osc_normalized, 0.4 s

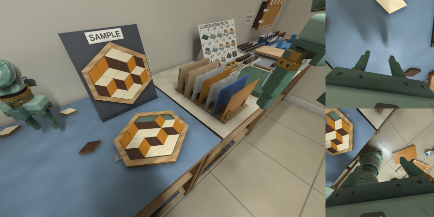R 379 -256 280, 0 0 -100, 0 -100 0, 110. L 545 402 61, -1 0 -100, 3 -100 -1, 55. Base. Camera 222 -6 419, 73 -5 -68, -7 -100 0

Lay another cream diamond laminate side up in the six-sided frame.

[0.000, 0.000, 0.000, 0.000, 0.000, 0.000, -1.00, 0.063, 0.607, 0.000, -0.006, 0.013, -0.198, 0.00, 0.000, 0.000, 0.000]
